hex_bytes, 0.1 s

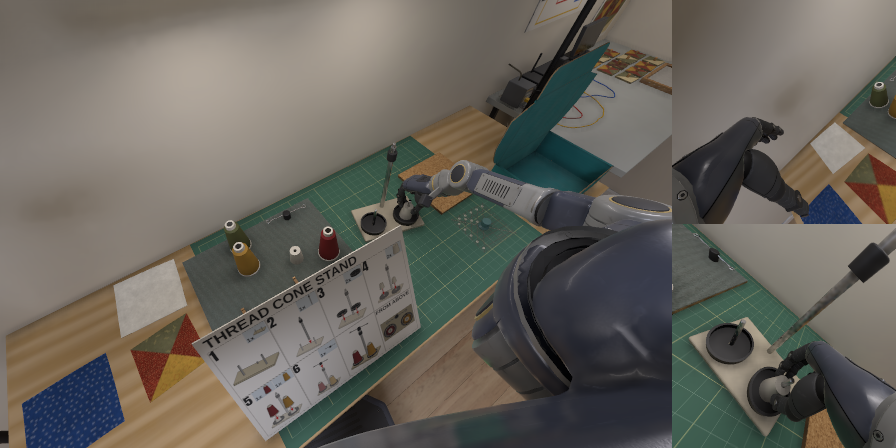R 220 678 551, -1 100 1, -61 -1 79, 23, tips 15 26 124, 24 64 125, 6 64 125, -11 43 56, -22 42 51. L -509 365 157, 0 100 0, 39 0 -92, 96, tips 15 12 123, 21 -106 124, 4 -106 125, -13 -107 122, -28 -104 102. Base. Head -23 54. Camera 736, 0 81 58, 100 0 0

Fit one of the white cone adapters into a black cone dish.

800800800800800800E91800800800800800800800800800800800800800800800800800800800800800000800800800800800800800800800800800800800800800800800800800800
